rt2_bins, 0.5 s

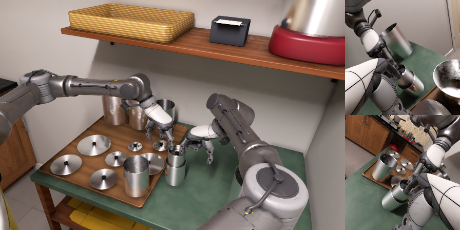R 674 84 151, -1 1 -100, -34 94 1, 56, tips 11 2 134, 16 102 135, 7 47 80, -11 43 71. L 625 224 152, 0 0 -100, -34 94 0, 57, tips 11 -1 134, 16 -102 135, 7 -47 80, -11 -44 71. Base. Camera 153 -344 733, 58 62 -52, 75 -66 5

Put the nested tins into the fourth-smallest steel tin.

0 128 129 88 128 128 128 153 128 128 128 128 127 128 128 128 128 128 128 128 128 129 88 128 128 128 152 128 128 128 128 128 128 128 128 128 128 128 128 128 128 128
